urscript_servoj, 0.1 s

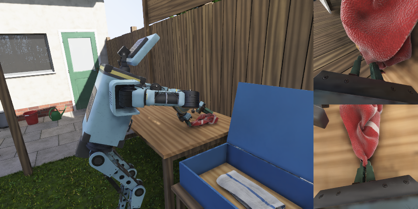R joints 110 24 -110 103 48 -63 83, 546 -63 223, 49 10 -87, 20 -98 0, 5. L joints 104 -5 -132 23 22 20 -31, 777 -27 260, 61 -64 -47, 13 67 -73, 25. Torso joints 420. Base. Camera -134 -1177 776, 34 90 -28, 93 -37 -6
servoj([1.9142, 0.4233, -1.9170, 1.7983, 0.8300, -1.0938, 1.4473]) # right
rq_move(244) # right
servoj([1.8177, -0.0912, -2.3033, 0.3972, 0.3895, 0.3447, -0.5454]) # left
rq_move(198) # left
set_torso([0.420])
set_base([0.000, 0.000, 0.0000])

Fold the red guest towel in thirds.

rq_move(245) # right
servoj([1.8133, -0.0946, -2.3043, 0.3878, 0.3885, 0.3487, -0.5442]) # left
rq_move(212) # left
